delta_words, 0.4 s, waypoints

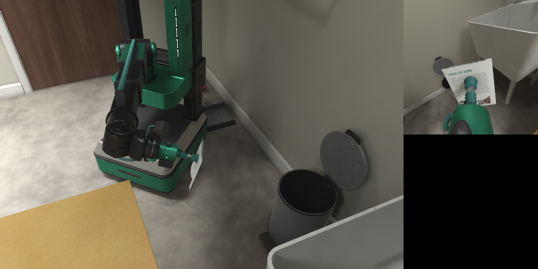R -12 573 562, 96 29 -3, -4 0 -100, 0. Camera 1454, 0 66 75, 100 0 0

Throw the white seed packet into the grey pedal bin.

R right 71 down 52 away 52 tipleft 12
